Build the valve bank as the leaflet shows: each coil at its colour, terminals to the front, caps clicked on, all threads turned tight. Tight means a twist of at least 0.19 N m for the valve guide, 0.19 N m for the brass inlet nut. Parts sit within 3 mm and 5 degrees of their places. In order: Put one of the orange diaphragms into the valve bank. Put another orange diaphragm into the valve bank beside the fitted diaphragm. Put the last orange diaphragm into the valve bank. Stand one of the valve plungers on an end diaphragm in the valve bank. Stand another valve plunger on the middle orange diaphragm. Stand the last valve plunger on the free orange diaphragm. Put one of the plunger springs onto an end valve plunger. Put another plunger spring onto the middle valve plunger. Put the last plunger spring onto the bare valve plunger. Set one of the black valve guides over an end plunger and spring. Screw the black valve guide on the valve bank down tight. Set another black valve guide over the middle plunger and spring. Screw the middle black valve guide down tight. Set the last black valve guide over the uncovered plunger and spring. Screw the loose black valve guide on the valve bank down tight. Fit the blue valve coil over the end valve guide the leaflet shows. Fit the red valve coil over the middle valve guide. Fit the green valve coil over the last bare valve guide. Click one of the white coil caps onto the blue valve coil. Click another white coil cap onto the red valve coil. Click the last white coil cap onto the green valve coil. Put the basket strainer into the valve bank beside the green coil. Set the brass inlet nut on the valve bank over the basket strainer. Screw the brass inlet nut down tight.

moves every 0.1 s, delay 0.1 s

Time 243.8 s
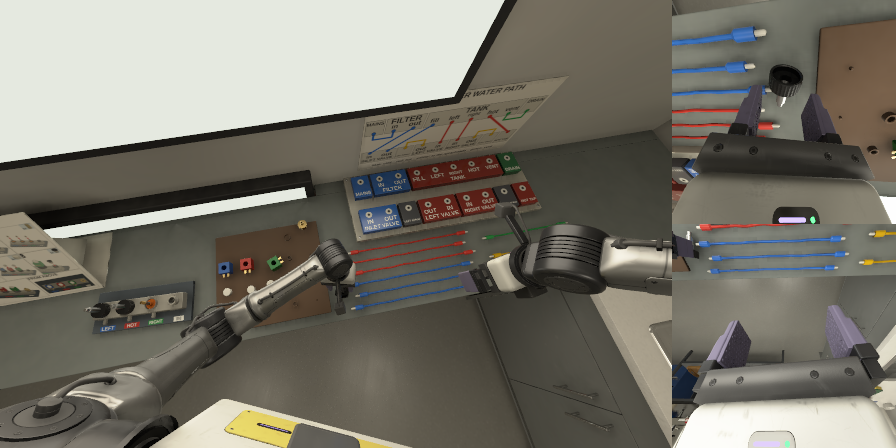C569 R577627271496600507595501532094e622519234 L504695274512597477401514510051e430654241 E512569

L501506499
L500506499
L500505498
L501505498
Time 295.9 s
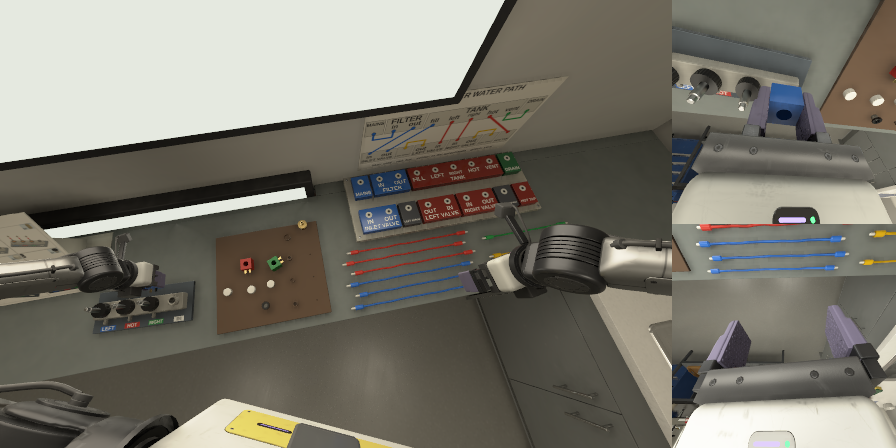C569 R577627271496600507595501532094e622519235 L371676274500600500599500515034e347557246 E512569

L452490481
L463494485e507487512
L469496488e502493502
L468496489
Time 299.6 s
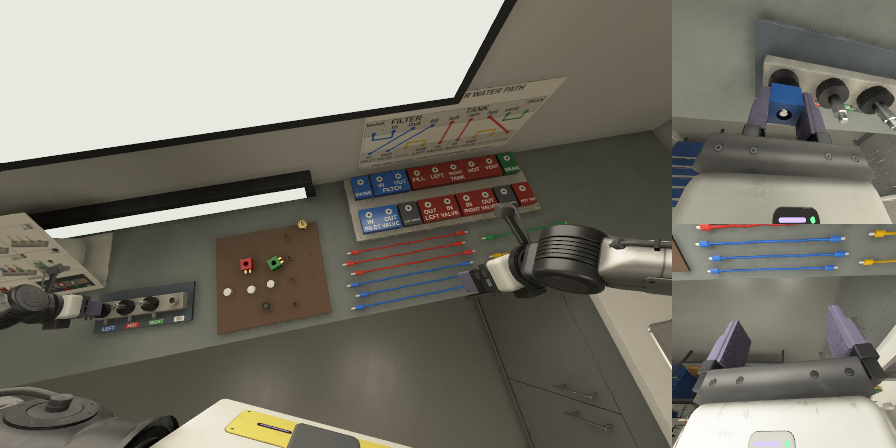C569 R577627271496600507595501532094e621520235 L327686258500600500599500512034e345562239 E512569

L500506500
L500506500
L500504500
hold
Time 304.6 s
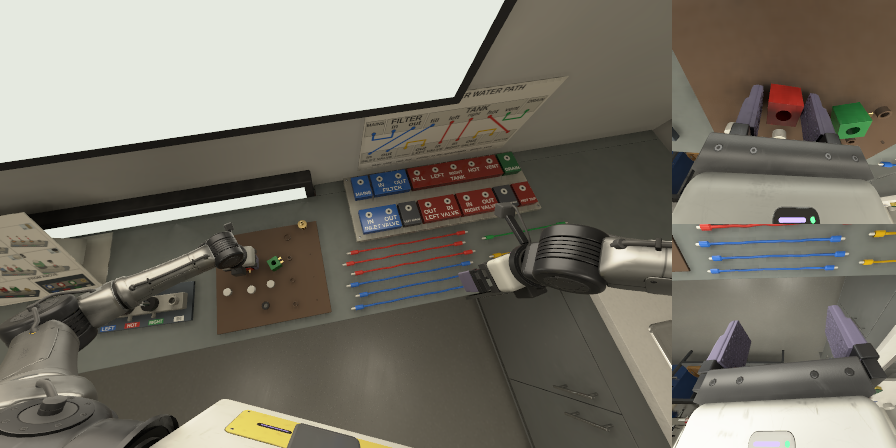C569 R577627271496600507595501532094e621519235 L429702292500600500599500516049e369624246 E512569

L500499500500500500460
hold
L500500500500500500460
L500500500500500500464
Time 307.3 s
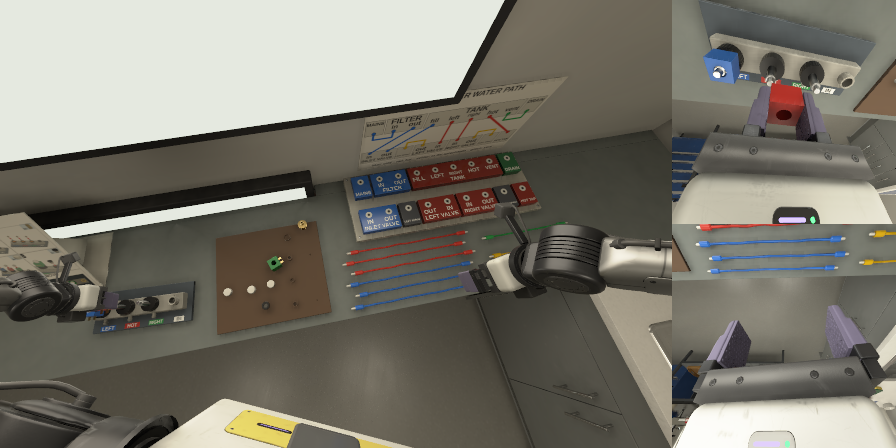C569 R577627271496600507595501532094e621519235 L349672261500600500599500513034e350545250 E512569

L494508498e499508501
L497504500
hold
L500500500
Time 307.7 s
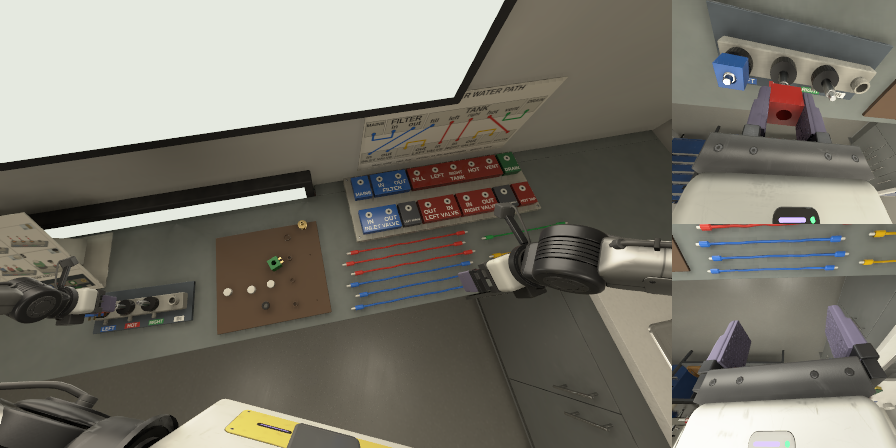C569 R577627271496600507595501532094e621519235 L345676260500600500599500513034e349549249 E512569

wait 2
L500501500
L500503500
L500504499
L500505499
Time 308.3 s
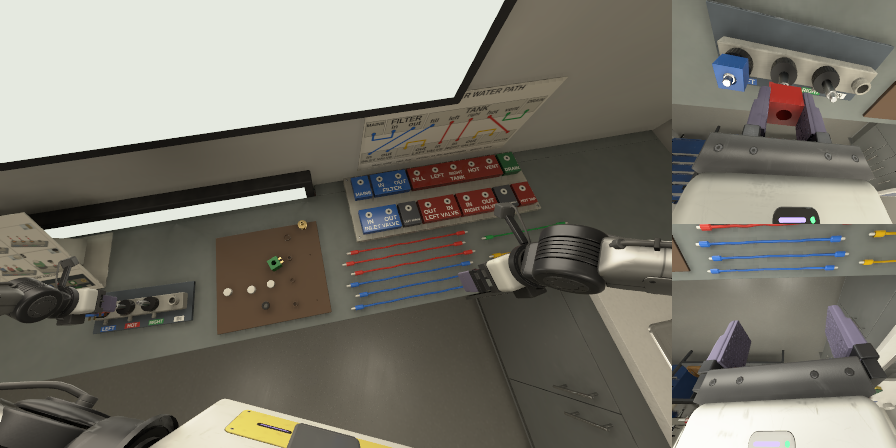C569 R577627271496600507595501532094e621519235 L345677260500600500599500513034e349550249 E512569

L500506500501500500500
L500506500
L500505500
L499505500
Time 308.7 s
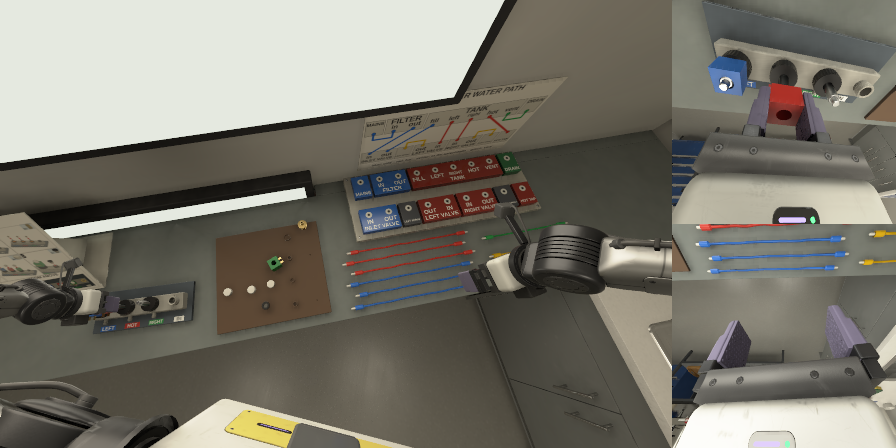C569 R577627271496600507595501532094e621519235 L345680260500600501599500513034e348552248 E512569

L500505500
L500505500
L500505501
L500506500
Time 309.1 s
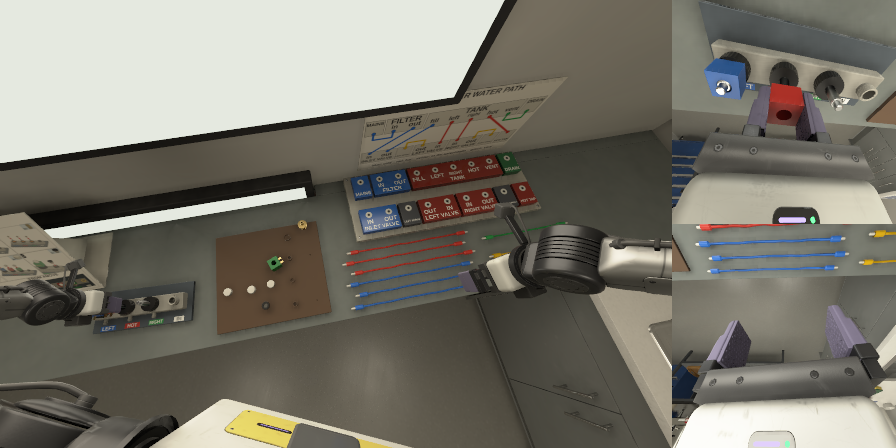C569 R577627271496600507595501532094e621519235 L345681260500600500599500513034e347555247 E512569

L500506499
L500505500
L500505500
L500506500
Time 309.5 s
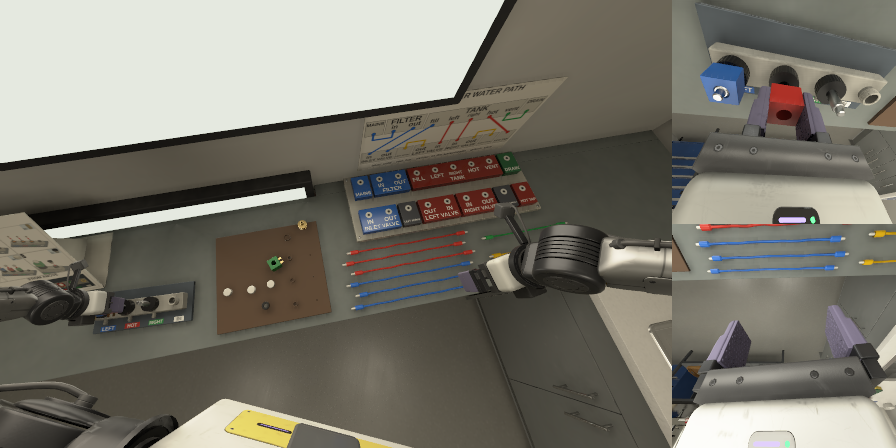C569 R577627271496600507595501532094e621519235 L345684260500600501599500513034e347557246 E512569

L500506500
L500505500
L500505500
L500505500
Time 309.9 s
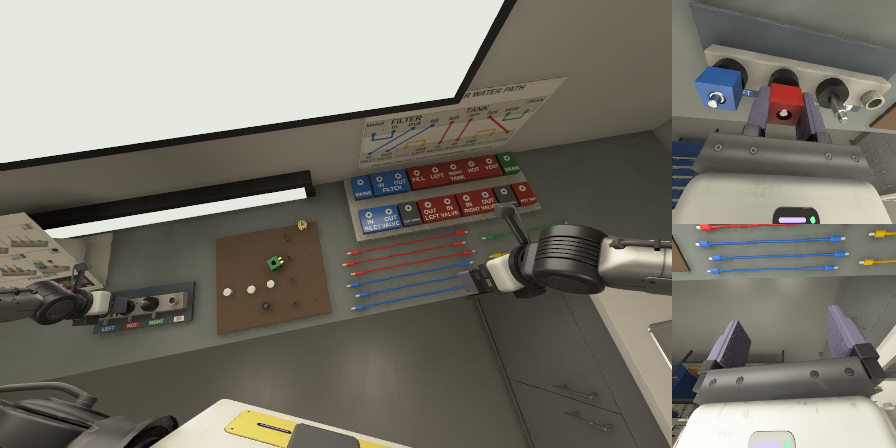C569 R577627271496600507595501532094e621519235 L345686260500600501599500513034e346560245 E512569

L500506500
L500506500
L500504500
hold
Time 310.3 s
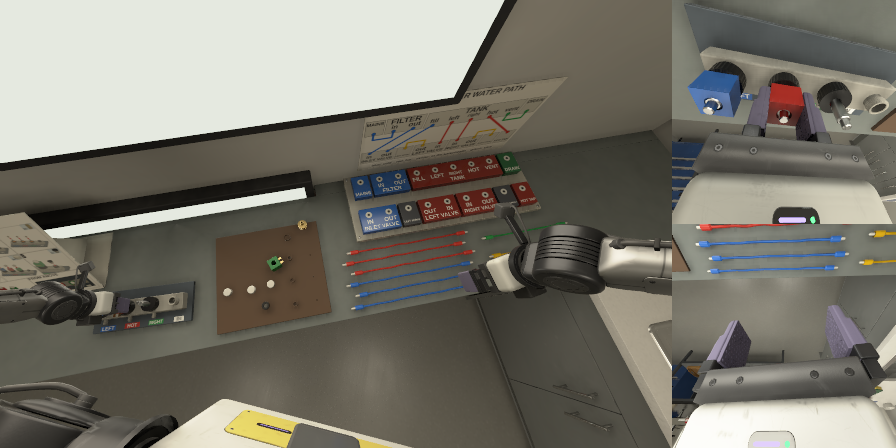C569 R577627271496600507595501532094e621519235 L345689260500600501599500513034e346563243 E512569

hold
L500500500500500500510
hold
hold
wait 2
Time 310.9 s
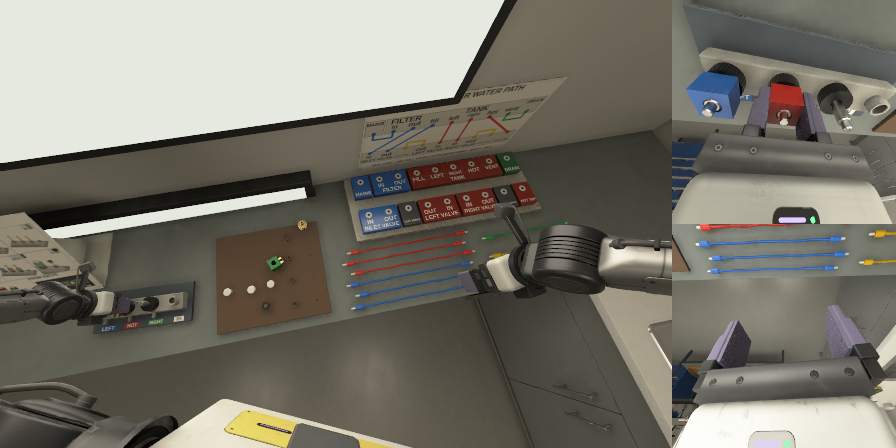C569 R577627271496600507595501532094e621519235 L345689260500600501599500513034e346563243 E512569

hold
hold
hold
L500488500
L502475500500501500500
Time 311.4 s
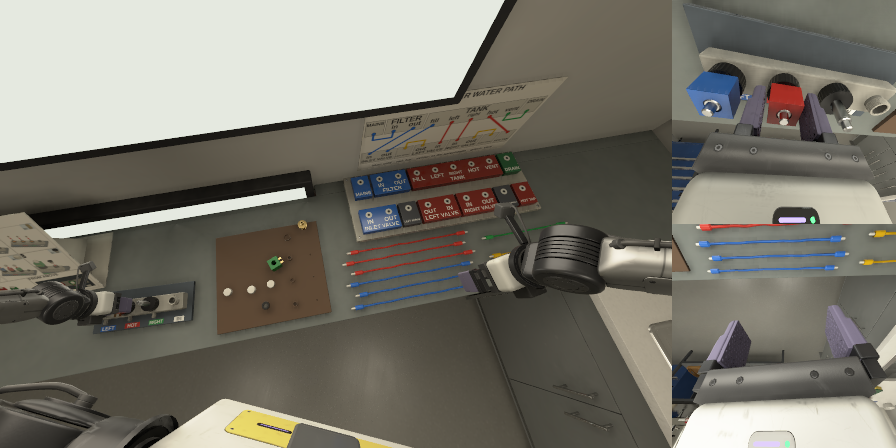C569 R577627271496600507595501532094e621519235 L345689260500600501599500513044e346563243 E512569

L513464505500504500500
L529463509499509500505
L547475514499514500500
L559490518500518500500
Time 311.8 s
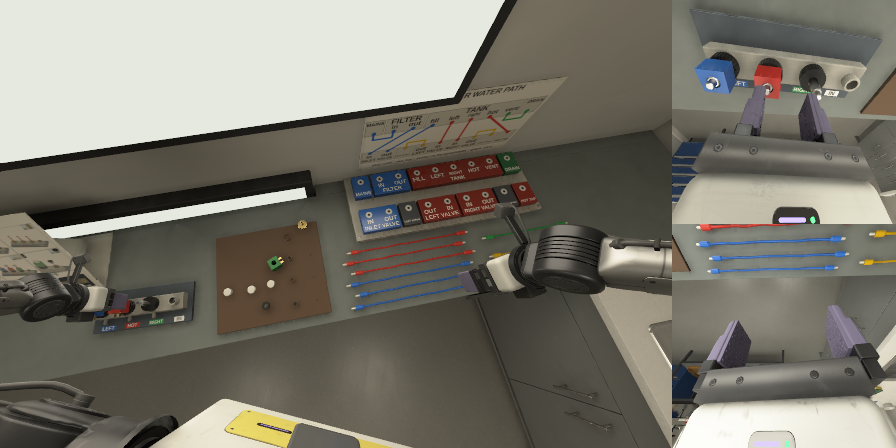C569 R577627271496600507595501532094e621519235 L352675262499600500600501504044e348550247 E512569

L566503520500519499500
L567507522500520499500
L567509522500520500500
L566509521500520500500
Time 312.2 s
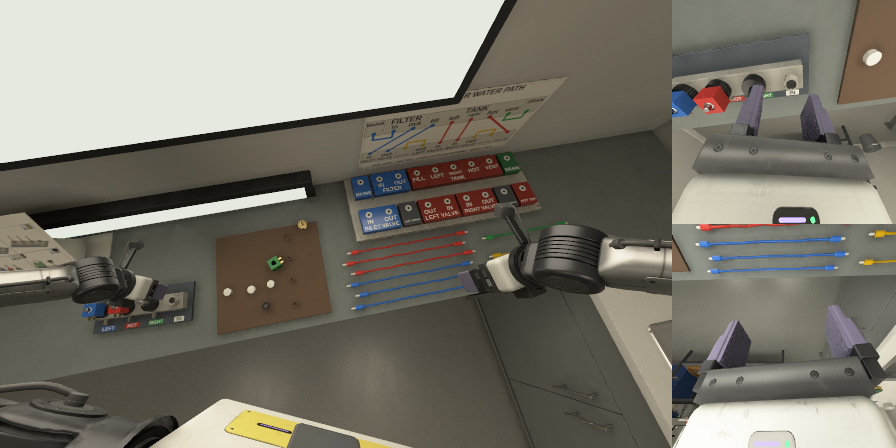C569 R577627271496600507595501532094e621519235 L379676271500600500597500477049e346557244 E512569

L566509521500520500500
L565509521500520500500
L566510521500520500500
L566510521500520500500
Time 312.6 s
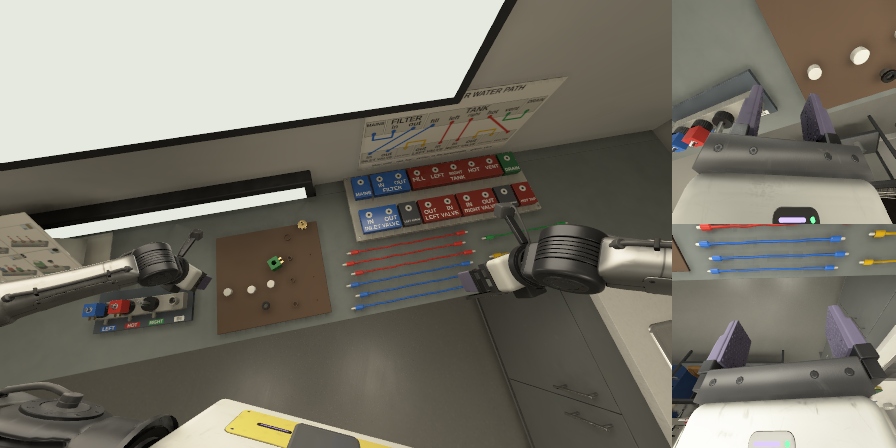C569 R577627271496600507595501532094e621519235 L406679279500600500587500450049e348586240 E512569

L565510521500520500500
L565511520500520500500
L564513520500520500500
L559515518500518500500
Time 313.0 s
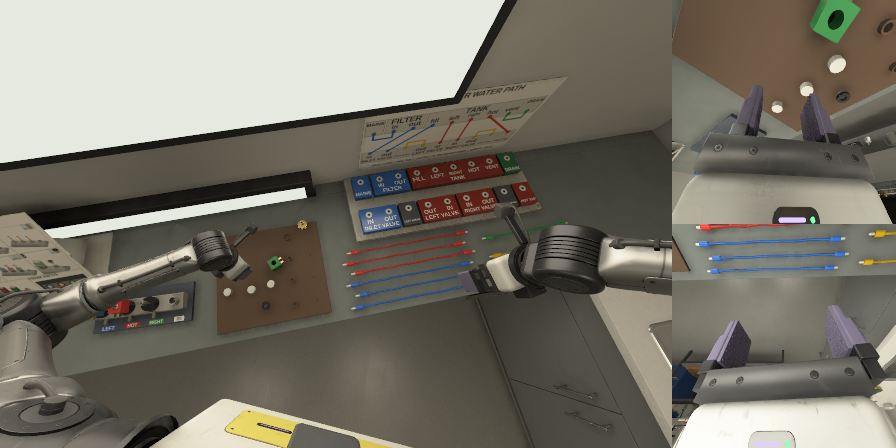C569 R577627271496600507595501532094e621519235 L433684287500600500569500427049e363615246 E512569

L544517514500513500500
L527517508500507500500
L513513504501503500500
L506507502501501499500
